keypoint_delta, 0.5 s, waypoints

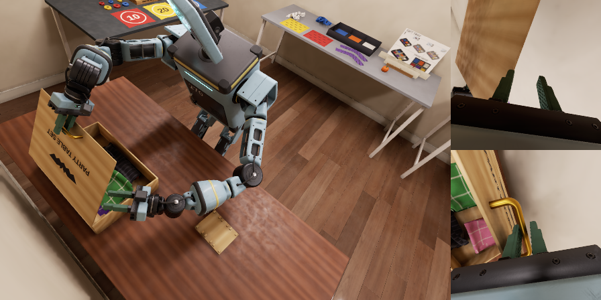R -418 663 548, -39 80 -45, -52 -60 -62, 16. L -235 768 367, -99 -10 -3, 5 -21 -98, 41. Base. Camera 1005, 15 76 63, 98 -19 0

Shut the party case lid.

R501501501495496495500500501 L509501492 B500500500
